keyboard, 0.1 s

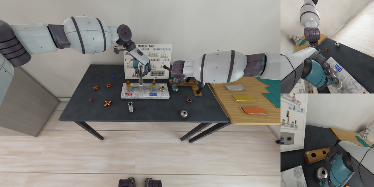R 303 556 532, 1 100 1, 78 -2 62, 60, tips 21 18 153, 34 98 154, 9 99 155. L 9 425 516, 0 100 1, -96 0 26, 10, tips 32 -40 154, 33 -69 154, 8 -73 152. Base. Head 1 52. Camera 1408, 0 78 62, 100 0 0

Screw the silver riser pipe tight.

R> x1 L> z4 thumb -1 5 0 index 0 -6 0 middle 0 -3 1
